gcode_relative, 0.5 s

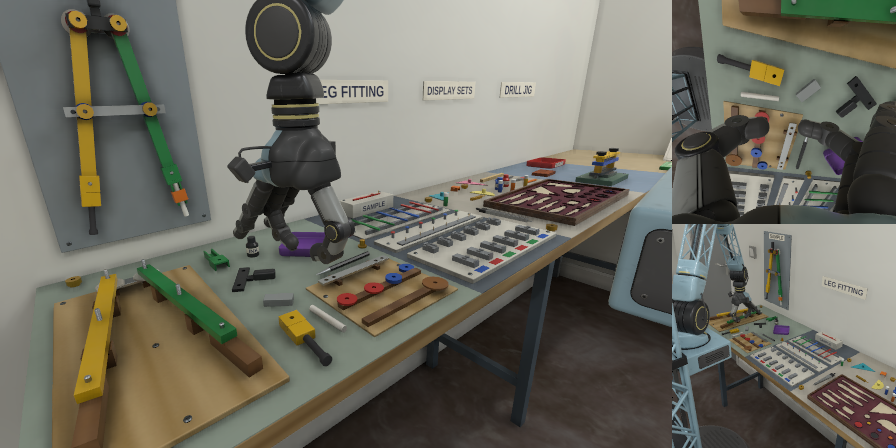R 519 258 96, 3 -1 -100, 100 7 3, 35, tips 0 -30 158, 30 121 160, 0 28 160, -30 122 159. Camera 140 532 297, 71 -63 -33, -67 -74 -4

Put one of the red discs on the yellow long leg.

G91 G1 X-33.6 Y-39.3 Z-30.3 A0.6 B1.5 C0.8 S35.0
M100 (index) 0.0 0.6 -0.9
